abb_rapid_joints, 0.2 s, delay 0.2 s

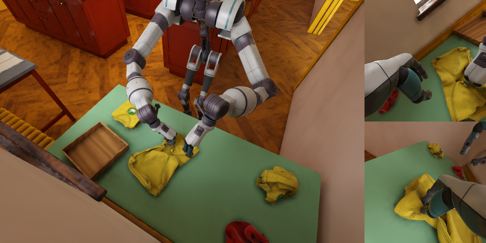R joints 86 10 -71 65 87 -63 -47, 779 167 30, 0 0 -100, 0 100 0, 0, tips 21 44 154, 30 64 155, 6 62 155. L joints 71 47 -35 94 50 -77 19, 830 339 199, 1 0 -100, -99 14 -1, 39, tips 22 -28 153, 30 -88 154, 6 -87 154. Torso joints 485. Base. Camera 1206 466 974, -51 -26 -82, -48 88 2
T_ROB_R: MoveAbsJ [85.7,10.4,-71.0,64.5,86.5,-62.7,-46.7], vmax, fine, tool0;
T_ROB_R: g_MoveTo 0.0;
T_ROB_R: Set_thumb [21.3,44.5,154.0];
T_ROB_R: Set_index [30.3,64.1,155.3];
T_ROB_R: Set_middle [6.0,62.4,155.4];
T_ROB_L: MoveAbsJ [71.4,46.7,-34.7,94.0,50.2,-77.0,19.3], vmax, fine, tool0;
T_ROB_L: g_MoveTo 39.3;
T_ROB_L: Set_thumb [21.7,-28.0,153.1];
T_ROB_L: Set_index [29.8,-87.9,154.4];
T_ROB_L: Set_middle [5.5,-87.4,154.4];
Set_torso [484.8];
Set_base [0.0,0.0,0.0];

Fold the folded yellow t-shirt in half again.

T_ROB_R: MoveAbsJ [86.0,10.7,-70.8,65.1,86.6,-63.1,-46.3], vmax, fine, tool0;
T_ROB_R: Set_thumb [23.2,63.1,148.4];
T_ROB_R: Set_index [28.8,51.9,150.6];
T_ROB_R: Set_middle [6.4,56.5,152.3];
T_ROB_L: g_MoveTo 39.7;
T_ROB_L: Set_thumb [21.7,-27.4,153.4];
T_ROB_L: Set_index [29.9,-87.6,154.7];
T_ROB_L: Set_middle [5.5,-87.2,154.3];
